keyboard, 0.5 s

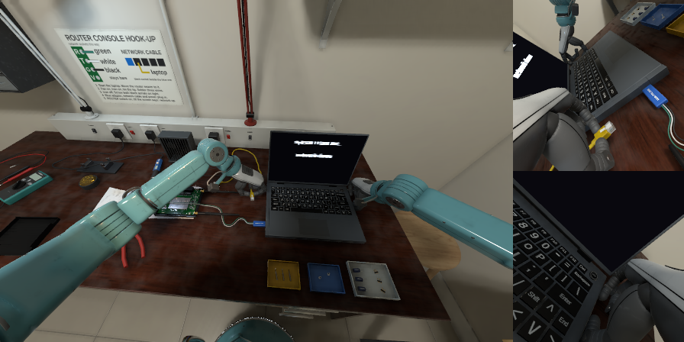R 347 528 350, 1 100 0, 7 0 100, 10, tips 17 26 107, 17 68 108, 6 35 76. L -16 497 352, -1 100 1, -100 -1 -10, 2, tips 18 -34 106, 18 -58 108, 6 -45 63. Base. Head 3 47. Camera 1280, 0 73 69, 100 0 0

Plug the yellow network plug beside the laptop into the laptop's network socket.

L> w4 i3 q34 j3 x2
